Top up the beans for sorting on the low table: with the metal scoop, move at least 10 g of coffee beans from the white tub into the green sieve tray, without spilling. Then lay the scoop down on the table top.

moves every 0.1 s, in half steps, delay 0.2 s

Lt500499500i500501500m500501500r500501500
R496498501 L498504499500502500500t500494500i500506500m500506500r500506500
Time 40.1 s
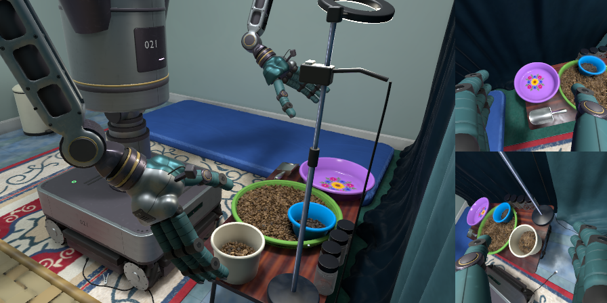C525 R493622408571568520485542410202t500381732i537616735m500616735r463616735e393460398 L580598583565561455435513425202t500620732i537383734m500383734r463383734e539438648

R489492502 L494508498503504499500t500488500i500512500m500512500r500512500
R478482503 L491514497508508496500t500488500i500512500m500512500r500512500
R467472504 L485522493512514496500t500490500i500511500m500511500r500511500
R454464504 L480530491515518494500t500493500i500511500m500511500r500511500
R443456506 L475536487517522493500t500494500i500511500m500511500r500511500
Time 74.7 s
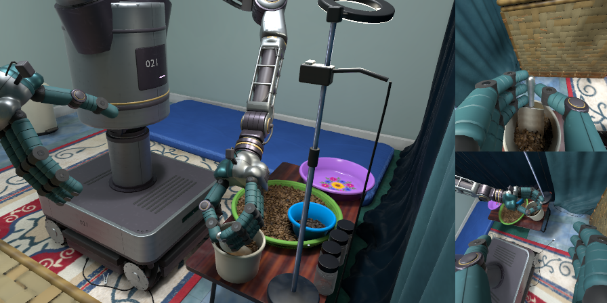C525 R421577415571568520485542411202t500381732i537616735m500616735r463616735e352408413 L498637417475559423409513540015t500522730i537482735m500479734r463482735e532507561

L487494483518500489500
L493496483519500487500
L491498482517500487500
L491502484516500489500
L491502484516498489500t500482492i500511495m500511496r500508496e488474443
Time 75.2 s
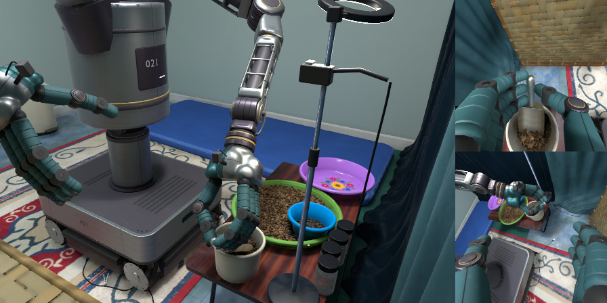C525 R421577415571568520485542411202t500381732i537616735m500616735r463616735e352408413 L495636412482574436411515543015t500522730i537481735m500479734r463482735e530514563

L490502486519498487500e487454426
L489504488519500487500e483452420
L491506489521500488500
L493506489521500488500
L491506489521500488500
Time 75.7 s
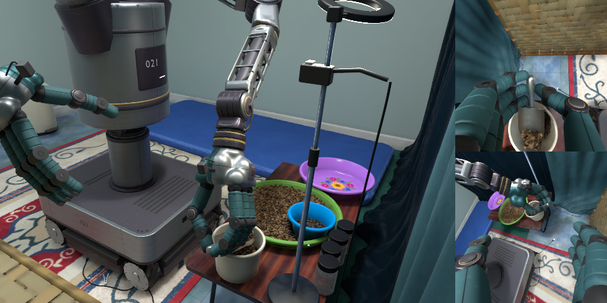C525 R421577415571568520485542411202t500381732i537616735m500616735r463616735e352408413 L493638409490585449412517545015t500522730i537482734m500479734r463482734e526506547

L491508489521500488500
L490506486522500486500
L489504484522500486500
L486500478522500484500
L485498476524500485500
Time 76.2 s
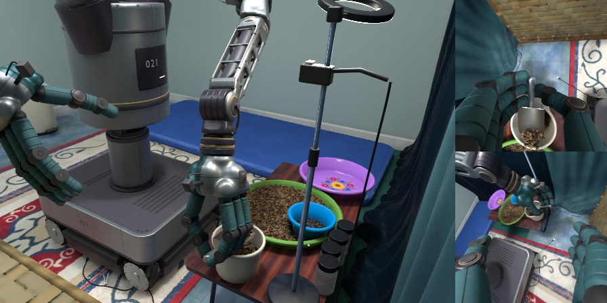C525 R421577415571568520485542411202t500381732i537616735m500616735r463616735e352408413 L491640406499594466414517548015t500522730i537482734m500479734r463482734e516500529

L483496475522500486500
L485496476517500487500
L487498483512500489500e434492450
L491498489507500492500e453488465
L497498495e475490481
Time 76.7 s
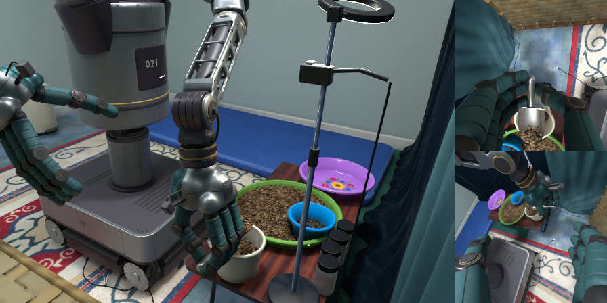C525 R421577415571568520485542411202t500381732i537616735m500616735r463616735e352408413 L488640400509598485416516552015t500522730i537482734m500479734r463482734e497499511

hold
hold
hold
hold
hold
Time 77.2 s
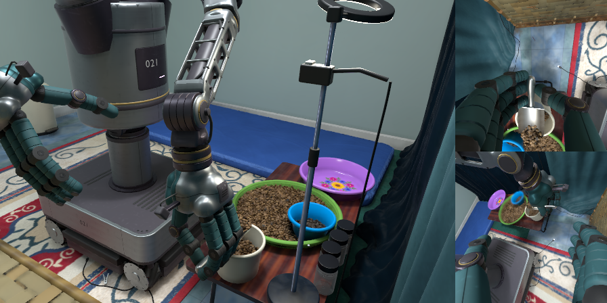C525 R421577415571568520485542411202t500381732i537616735m500616735r463616735e352408413 L488640399512598487416517552015t500522730i537482734m500479734r463482734e491497506

hold
L503498509
L510498520500498500500
L521496539497498501500
L530496555497496501500
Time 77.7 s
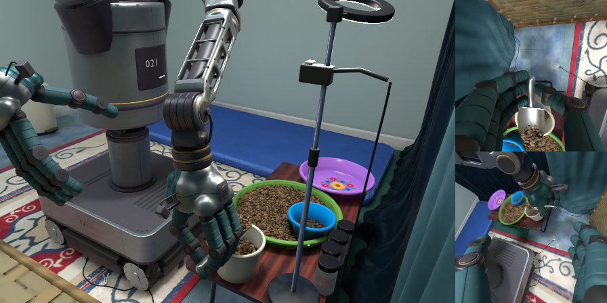C525 R421577415571568520485542411202t500381732i537616735m500616735r463616735e352408413 L488640400512598486416517552015t500522730i537482734m500479734r463482734e492497506

L541494571499496502500e573476554
L546494583499494504500
L550494589499494504500
L550496589501494504500
L550496589501494503500e563480570
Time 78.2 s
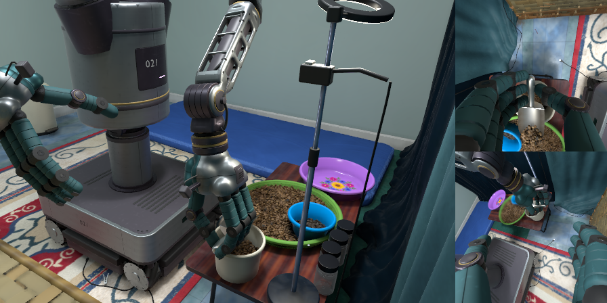C525 R421577415571568520485542411202t500381732i537616735m500616735r463616735e352408413 L498638417512598483414519547015t500522730i537482734m500479734r463482734e509490518

L552496591501494503500
L550496591501494503500
L550494589501494503500
L550494589499494504500e548480575
L550494584497494503500e547486586
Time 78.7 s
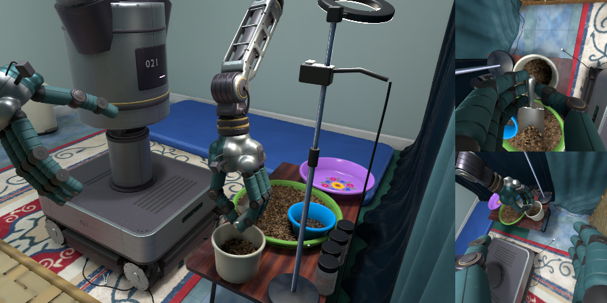C525 R421577415571568520485542411202t500381732i537616735m500616735r463616735e352408413 L511637440511597480411519543015t500522730i537482734m500479734r463482734e527483537

L547494581494492506500e544486589
L541492571489492509500i500510497r500508497e542490601
L540490562482492509500e539498615
L539488553475492511500e534508625
L535486548470492513500e526516635
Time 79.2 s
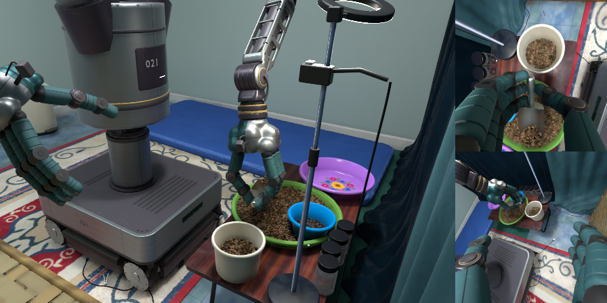C525 R421577415571568520485542411202t500381732i537616735m500616735r463616735e352408413 L523635460508596472408518535015t500522730i537481734m500479734r463482734e540479562

L533484547470490515500
L531486546468490514500
L531486544468490514500
L531486544466490514500
L530484542466490512500
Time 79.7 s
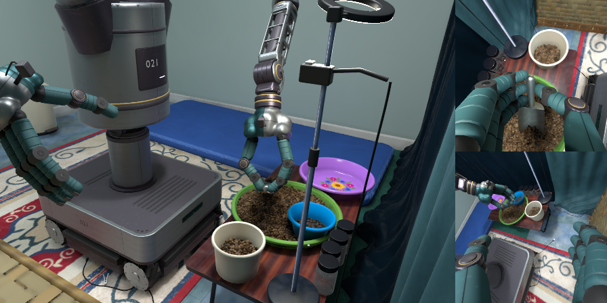C525 R421577415571568520485542411202t500381732i537616735m500616735r463616735e352408413 L531630471500585448404514523015t500522730i537481735m500479734r463482734e546486599

L527486545466488512500
L528486543466486512500
L528486543466486512500
L528486543468486513500
L528486543468486513500
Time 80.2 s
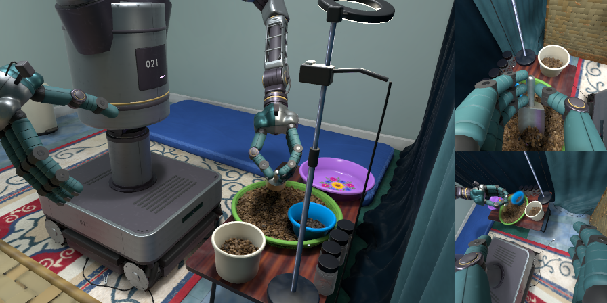C525 R421577415571568520485542411202t500381732i537616735m500616735r463616735e352409413 L539625481498566425401507509015t500522730i537481735m500479734r463482734e539499632

L525486544466486512500e452544566
L524490546466486512500e450550559
L522494548466486512500
L521498549467488510500
L519500551467488510500
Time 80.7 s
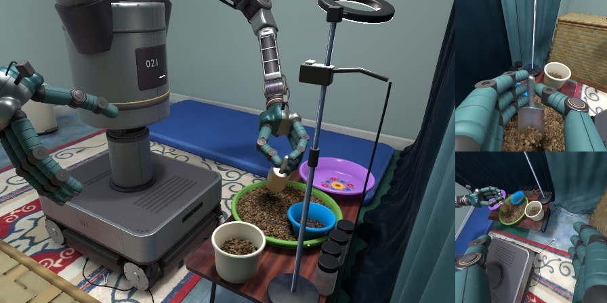C525 R421577415571568520485542411202t500381732i537616735m500616735r463616735e352409413 L546620492501541409400496497015t500522730i537481735m500479734r463482734e528509651

L516504552467488510500
L516506554466488512500
L516506552465488511500e467552493
L514506551467488510500e468556487
L512506551467488510500e468558481
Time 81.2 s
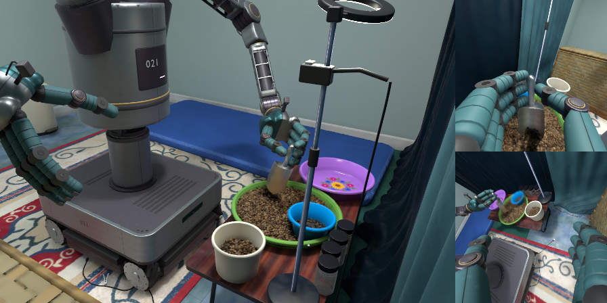C525 R421577415571568520485542411202t500381732i537616735m500616735r463616735e352408413 L551619506508512401402484490015t500522730i537481735m500479734r463482734e517522657

L510506552467488510500e470560475
L509502549465486509500
L505504548466486507500
L501502547466484507500e454566468
L499500546466484506500e458562461
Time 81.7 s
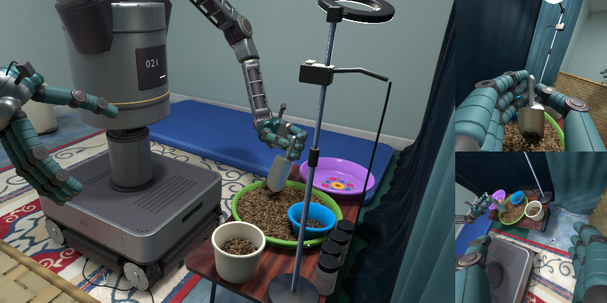C525 R421577415571568520485542411202t500381732i537616735m500616735r463616735e352408413 L555618520519483403405472487015t500522730i537481735m500479734r463482734e508536653

L494496544465484503500e455562457
L490494543466486501500e457558454
L487492533470488501500e472544451
L489492526475488500500e507522435
L490494516481492500500e533504427
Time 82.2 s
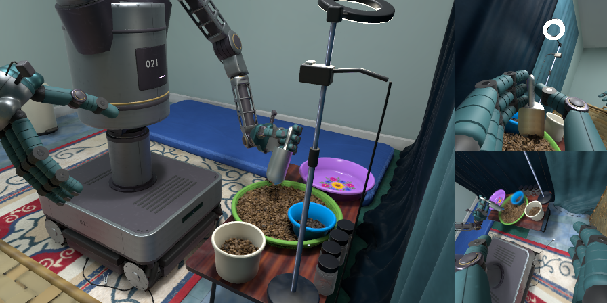C525 R421577415571568520485542411202t500381732i537616735m500616735r463616735e352408413 L554616533531457415408464485015t500522730i537481735m500479734r463482734e497552644

L495496509488494498500e540498431
L499498502492496497500e524498453
L501500498
hold
hold
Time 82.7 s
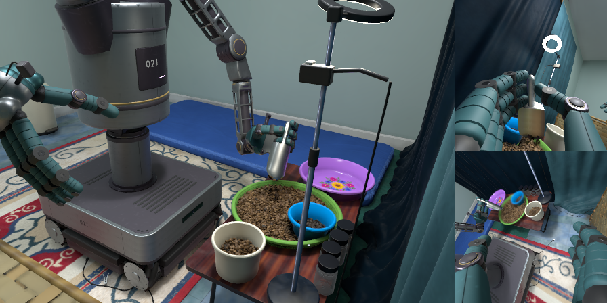C525 R421577415571568520485542411202t500381732i537616735m500616735r463616735e352409413 L552614538535448422408464483015t500522730i537481735m500479734r463482734e502554630

L501502498
hold
hold
L496502505501498498500
L492504512505496497500
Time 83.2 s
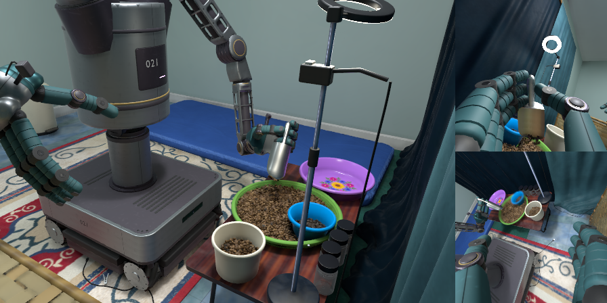C525 R421577415571568520485542411202t500381732i537616735m500616735r463616735e352409413 L553614537535447423408464484015t500522730i537481735m500479734r463482734e501554629

L487506521511494493500
L482508530515492488500
L474512533520490484500i500511496
L469520530525488483500
L469528517524486485500
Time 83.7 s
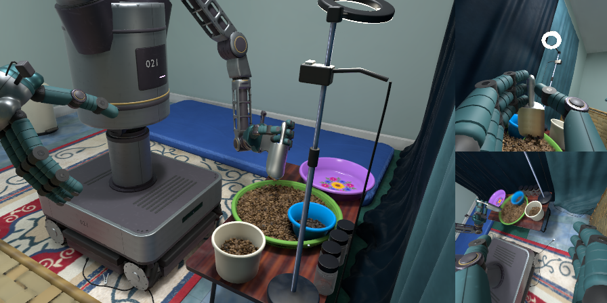C525 R421577415571568520485542411202t500381732i537616735m500616735r463616735e352409413 L549616542537452420408471475015t500522730i537481735m500479734r463482734e503551635

L470538502524484485500
L472544484523484487500
L477548473522484491500
L485544463517488493500
L494536456514492496500
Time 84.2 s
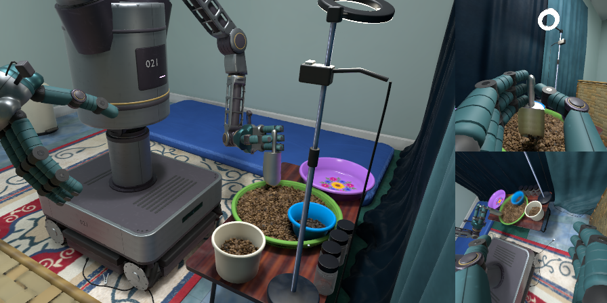C525 R421577415571568520485542411202t500381732i537616735m500616735r463616735e352409413 L542625543544465417410492456015t500522730i537481735m500479734r463482734e502548643

L507526449509494499500
L512518445
L517512444502500501500e506508470
L522506442e508504471
L522504442
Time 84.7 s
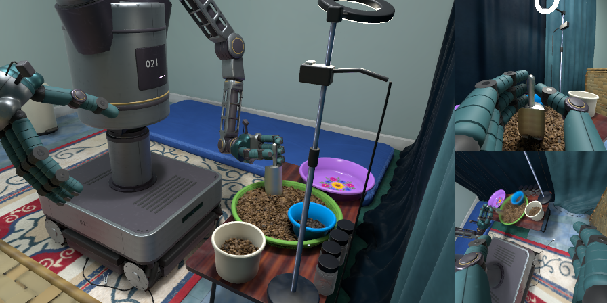C525 R421577415571568520485542411202t500381732i537616735m500616735r463616735e352409413 L542633530548471417413498450015t500522730i537481735m500479734r463483734e500553637

L522500442
L520494446504500501500e527488469
L521486450504502501500
L518476458506504502500
L515470463509508503500
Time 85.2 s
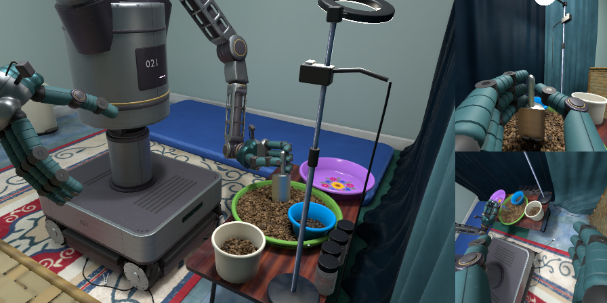C525 R421577415571568520485542411202t500381732i537616735m500616735r463616735e352409413 L548632514547472417413499451015t500522730i537481735m500479734r463483734e502554627

L511464472516510503500
L506464475521514505500
L501470477528516505500
L499476477530518504500
L498480476533520503500
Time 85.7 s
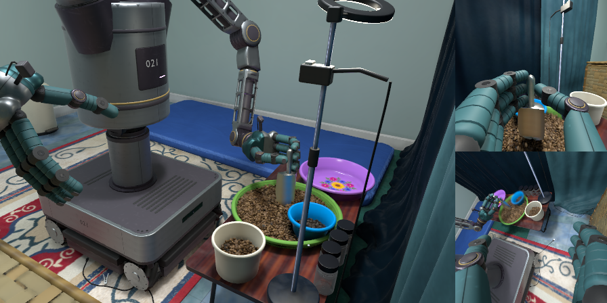C525 R421577415571568520485542411202t500381732i537616735m500616735r463616735e352409413 L551625505542486410410502457015t500522730i537481735m500479734r463483734e516540629

L496480473533520503500i500512495r500507498
L496480473535520503500
L494482473534520505500
L496484473534520505500
L494486473535520503500
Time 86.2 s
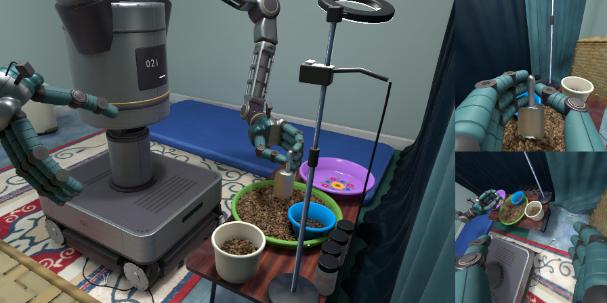C525 R421577415571568520485542411202t500381732i537616735m500616735r463616735e352409413 L550621497528516405404510473015t500522730i537481734m500479734r463482734e534512630

L493490477535518501500e538392456
L490498480535516501500
L488508485534516499500
L486516487535516497500
L482524492535514495500
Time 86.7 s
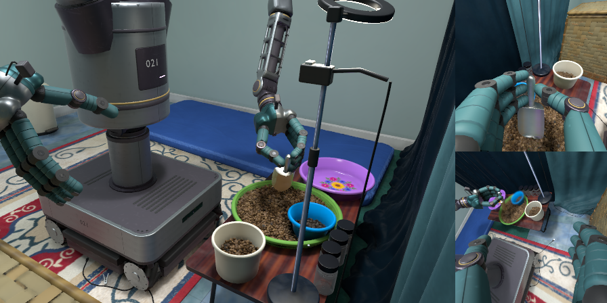C525 R421577415571568520485542411202t500381732i537616735m500616735r463616735e352409413 L547620491514546412401513491015t500522730i537482734m500479734r463482735e545484620

L482526492536514493500
L480530491539514492500
L480530491539512492500
L482530492539512492500
L484532492539512492500e470438351
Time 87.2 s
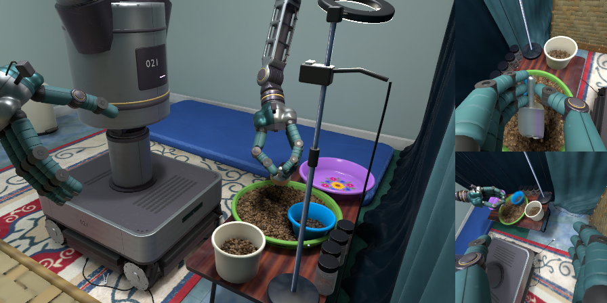C525 R421577415571568520485542411202t500381732i537616735m500616735r463616735e352408413 L542628489506571430402518509015t500522730i537482734m500479734r463482735e548466596

L482532492539514492500e459448351
L479532493538512494500e447452345
L482526492534510493500e438462346
L485522493528508493500e435468362
L493514496521506494500
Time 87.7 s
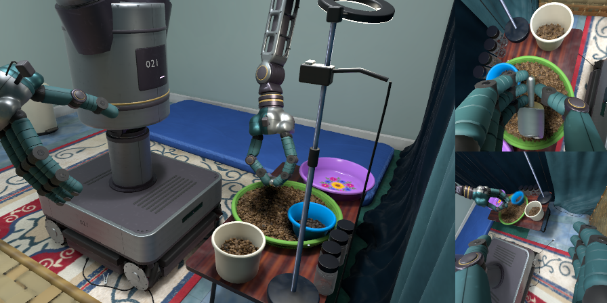C525 R421577415571568520485542411202t500381732i537616735m500616735r463616735e352408413 L537636488504589455405518527015t500522730i537482734m500479734r463482735e541453561

L496512499514504496500
L497506501
hold
L500500500503500499500
hold
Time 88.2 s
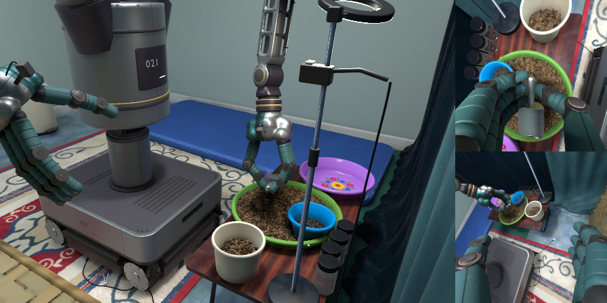C525 R421577415571568520485542411202t500381732i537616735m500616735r463616735e352408413 L536639487505594467407517533015t500522730i537482734m500479734r463482735e531449541

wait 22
Li500511496r500509497
hold
hold
hold
hold
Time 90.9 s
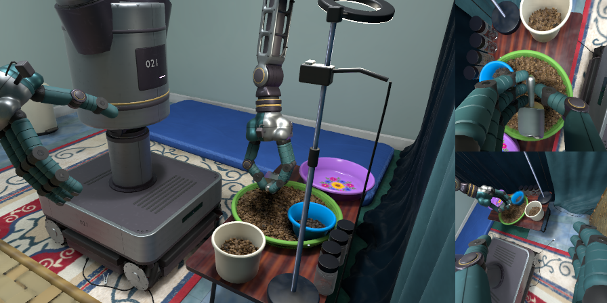C525 R421577415571568520485542411202t500381732i537616735m500616735r463616735e352408413 L536639487506594467407517533015t500522730i537482734m500479734r463482735e530449539

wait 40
Li500510496r500509496
hold
hold
hold
hold
hold
hold
hold
hold
hold
L502504511501500498500
L504506525
L509510543501502496500
L514514560500504494500
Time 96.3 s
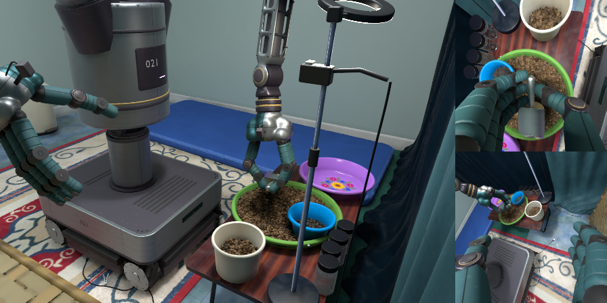C525 R421577415571568520485542411202t500381732i537616735m500616735r463616735e352408413 L536640488506594468407517533015t500522730i537481734m500479734r463483734e530449539

L517518580501504492500
L522520592501504490500
L522522598503504491500
L521524600503506491500e516516529
L521524600503506491500e516518529
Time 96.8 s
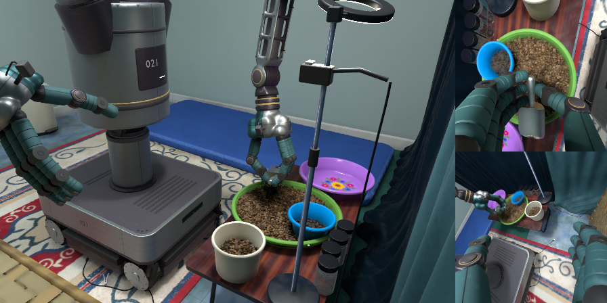C525 R421577415571568520485542411202t500381732i537616735m500616735r463616735e352408413 L541643507511594468410523537015t500522730i537481734m500479734r463483734e533451545

L524524599503504491500e514520526
L524522599503504491500e514522528
L521524600505504491500e513524530
L521524600505504491500e514526534
L525520595503504491500e513524532
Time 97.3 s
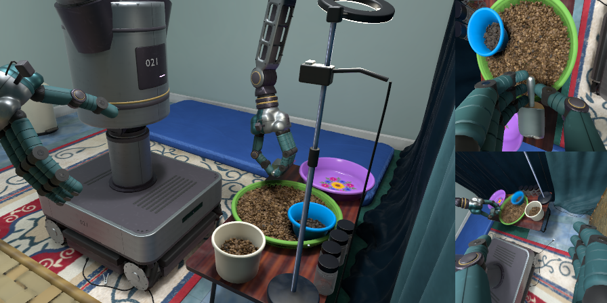C525 R421577415571568520485542411202t500381732i537616735m500616735r463616735e352408413 L547649533517593469414530542015t500522730i537481734m500479734r463483734e539457555

L522526590503504491500
L520532578503502491500
L515540562504502495500
L514542547503502497500
L511544529
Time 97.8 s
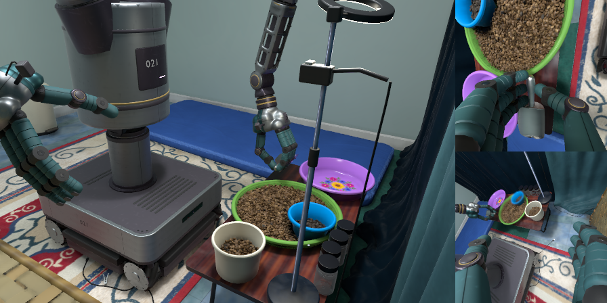C525 R421577415571568520485542411202t500381732i537616735m500616735r463616735e352408413 L553656556523592469418535546015t500522730i537481734m500479734r463483734e543466566

L506546519
L504540508
L502534507e493532489
L503524503e494522487
L499518502
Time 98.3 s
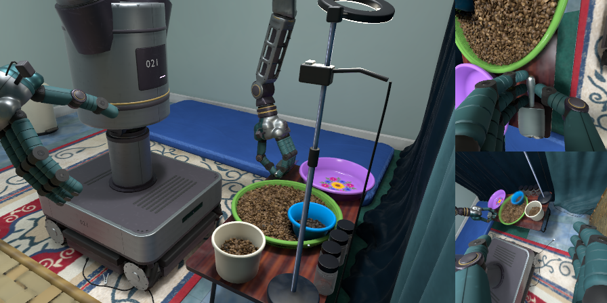C525 R421577415571568520485542411202t500381732i537616735m500616735r463616735e352408413 L555668562523592470419536547015t500522730i537481734m500479734r463483734e544478572

L502510501
L500508500
L499504502501500498500
L497502501
hold
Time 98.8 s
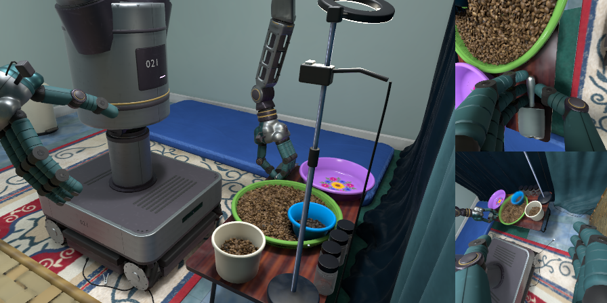C525 R421577415571568520485542411202t500381732i537616735m500616735r463616735e352408413 L556671562524592470419536547015t500522730i537481734m500479734r463483734e543482572

hold
hold
hold
hold
L500502500
hold
hold
L499502502
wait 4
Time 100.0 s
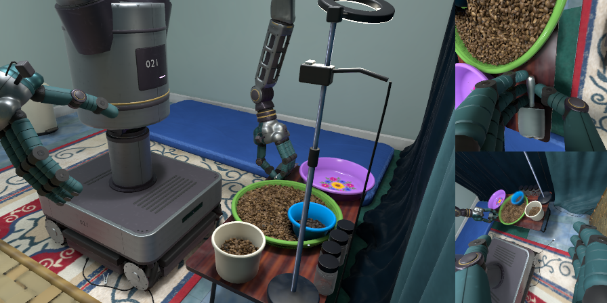C525 R421577415571568520485542411202t500381732i537616735m500616735r463616735e352408413 L555671562524592470419536547015t500522730i537481734m500479734r463483734e543483571

Lt500485494i500509497m500509498r500508497
Lt500493498i500504499m500504499r500503499
Lt500501500i500499500m500499500r500499500
Lt500501500
Lt500502500i500498500m500498500r500498500
Lt500502500i500498500m500498500r500498500
Lt500504500i500495500m500495500r500495500
Lt500510500i500490499m500493499r500489499
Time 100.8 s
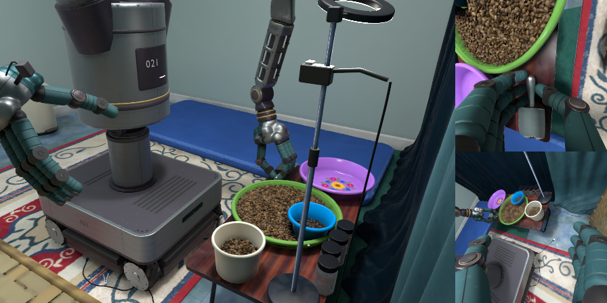C525 R421577415571568520485542411202t500381732i537616735m500616735r463616735e352408413 L556671562524592470419536547019t500525731i537479735m500477735r463481735e543482571

Lt500512501i500492500r500490500
Lt500513501i500495500
Lt500512502m500499500
L497502503t500511502
L496498505t500510503
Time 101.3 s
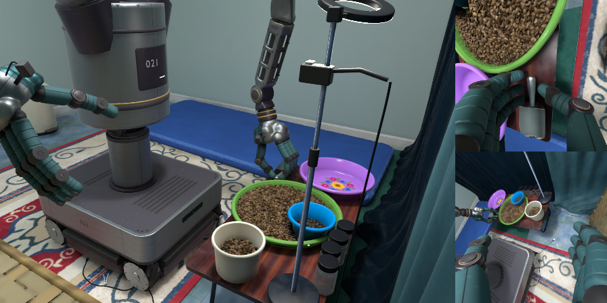C525 R421577415571568520485542411202t500381732i537616735m500616735r463616735e352408413 L556671562524592470419536547034t500532730i537470735m500470734r463470734e543482571

L493490508t500509503
L492480510
L489466513498500499500t500499501
L486454516496500499500t500498499i500495500m500495500r500495500
L481444519494500498500t500502499i500489500m500489500r500489500
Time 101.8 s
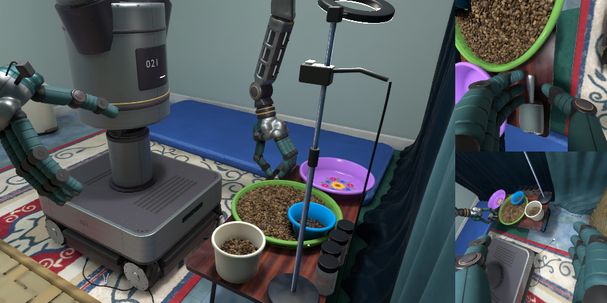C525 R421577415571568520485542411202t500381732i537616735m500616735r463616735e352409413 L554667564524592470419536547044t500542733i537470735m500470734r463470734e543480571

L480436521493500496500t500509499i500484500m500484500r500484500e508446513
L476430521491500495500t500515499i500482500m500482500r500482500
L473426523489500494500t500518500i500481500m500482500r500482500
L473422525490500492500t500519500i500481500m500482500r500482500
L473424525490502492500t500519500i500481500m500481500r500481500e507450536
